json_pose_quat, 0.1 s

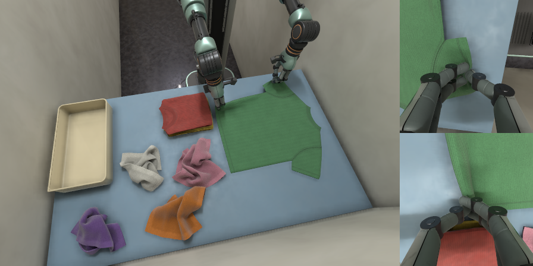R 476 -115 52, 10 21 -97, 100 0 10, 0, tips 0 -1 143, 12 -3 146, -12 8 146. L 397 173 51, 8 -13 -99, -100 0 -8, 0, tips 0 6 146, 12 -4 147, -12 -5 147. Base. Camera 903 -288 760, -39 8 -92, 19 98 0
{"right": {"position": [0.476, -0.115, 0.052], "rotation": [0.041, -0.698, -0.706, -0.111], "gripper": 0.000, "thumb": [0.000, -0.001, 0.143], "index": [0.012, -0.003, 0.146], "middle": [-0.012, 0.008, 0.146]}, "left": {"position": [0.397, 0.173, 0.051], "rotation": [0.017, 0.704, -0.706, 0.073], "gripper": 0.000, "thumb": [0.000, 0.006, 0.146], "index": [0.012, -0.004, 0.147], "middle": [-0.012, -0.005, 0.147]}, "base": [0.000, 0.000, 0.000]}

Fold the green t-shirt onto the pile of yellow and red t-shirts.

{"right": {"position": [0.464, -0.115, 0.052], "rotation": [0.049, -0.698, -0.705, -0.115], "thumb": [0.000, 0.009, 0.138], "index": [0.012, -0.011, 0.141], "middle": [-0.012, -0.001, 0.142]}, "left": {"position": [0.385, 0.171, 0.050], "rotation": [0.024, 0.707, -0.703, 0.078], "thumb": [0.000, -0.023, 0.126], "index": [0.012, 0.019, 0.133], "middle": [-0.012, 0.019, 0.134]}}
